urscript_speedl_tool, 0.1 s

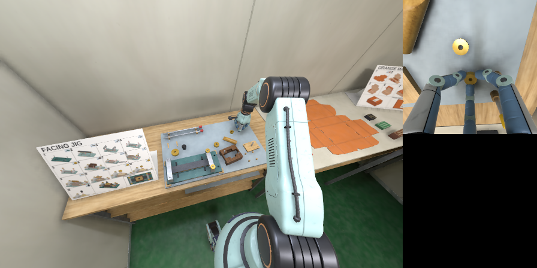R 264 704 594, 0 100 1, 35 -1 94, 21, tips 0 -17 148, 17 10 147, -17 10 147. Base. Camera 734, 0 79 61, 100 0 0

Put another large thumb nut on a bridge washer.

speedl(in_tool([0.000, 0.000, 0.000, 0.00, 0.00, 0.00]), a=5)
rq_move(245)
set_thumb([0.000, 0.031, -0.013])
set_index([-0.042, -0.024, -0.018])
set_middle([0.044, -0.026, -0.019])
set_base([0.000, 0.000, 0.00])
